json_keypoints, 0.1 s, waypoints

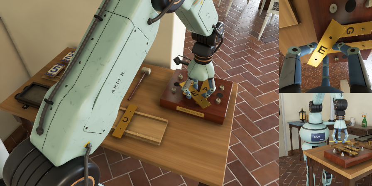R 535 29 113, 0 0 -100, 94 -34 0, 42, tips 0 -33 147, 24 14 146, -23 14 146. Base. Camera -37 -237 693, 51 51 -69, 67 -74 -5
{"arm": {"points": [534.9, 29.2, 233.3, 505.8, 39.8, 113.3, 564.2, 18.4, 113.4], "thumb": [0.0, -33.3, 146.8], "index": [23.6, 14.0, 145.7], "middle": [-22.8, 13.6, 145.6]}, "base": [0.0, 0.0, 0.000]}

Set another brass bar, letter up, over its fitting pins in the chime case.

{"arm": {"points": [575.3, -0.6, 233.3, 560.8, 16.7, 113.1, 591.5, -18.8, 113.5], "thumb": [0.0, -22.8, 143.8], "index": [21.3, 6.7, 144.2], "middle": [-20.6, 5.9, 143.6]}, "base": [0.6, -0.3, 0.000]}
